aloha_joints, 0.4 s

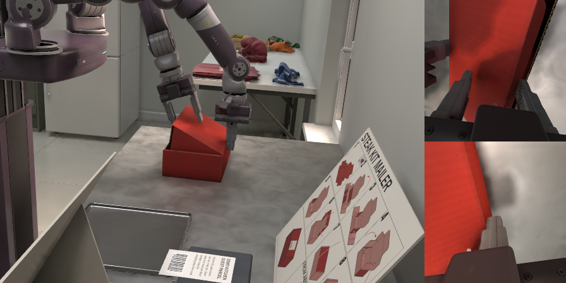R joints -18 70 8 62 0 39 -70, 551 -33 70, 1 1 -100, 100 -4 1, 0. L joints -37 12 74 66 -50 16 -8, 422 -21 126, 35 0 -94, -94 2 -35, 65. Torso joints 806. Base. Camera 611 -1359 526, -8 94 -32, 99 11 6
[-0.639, 0.212, 1.295, 1.156, -0.873, 0.275, -0.135, 0.69, -0.307, 1.226, 0.141, 1.083, 0.004, 0.681, -1.230, 0.00, 0.806, 0.000, 0.000, 0.000]

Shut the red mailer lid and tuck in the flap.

[-0.653, 0.143, 1.447, 1.036, -1.006, 0.299, -0.003, 0.57, -0.308, 1.226, 0.141, 1.084, 0.004, 0.684, -1.229, 0.00, 0.806, 0.000, 0.000, 0.000]
